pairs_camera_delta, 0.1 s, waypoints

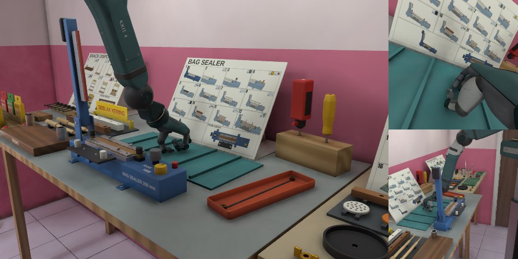R -61 70 1016, -8 87 48, 91 -14 40, 5, tips 18 33 107, 18 62 108, 6 43 73. Base. Camera 1138, -1 -96 -26

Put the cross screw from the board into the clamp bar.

position x=-1 y=+1 z=+1 rotation rx=-1.2 ry=-2.0 rz=-1.8 grip=+1 thumb thumb_x=+0 thumb_y=+0 thumb_z=+0 index index_x=+0 index_y=+0 index_z=+0 middle middle_x=+0 middle_y=+0 middle_z=+0 | base forward=+0 left=+0 turn_left=+0.0
